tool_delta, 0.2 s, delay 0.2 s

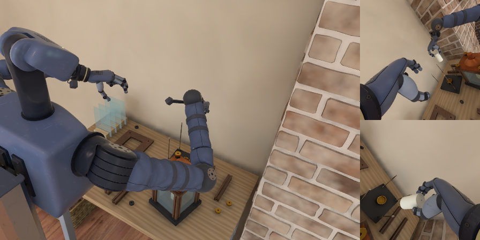R 137 801 1055, 20 98 4, 19 -8 98, 37, tips 15 20 124, 24 72 125, 6 72 125, -10 42 57, -21 40 53. L -217 690 1057, 45 88 12, -86 47 -22, 66, tips 15 -6 124, 24 -87 125, 6 -87 125, -10 -41 66, -22 -39 60. Base. Camera 1994, 4 61 79, 100 -7 0

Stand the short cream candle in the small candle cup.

R531520557505497501485t501517496i499491498m500492498r500500499l501500500 L501500500500500500499t500500500i500500500m500500500r500500500l500500500 B500500500
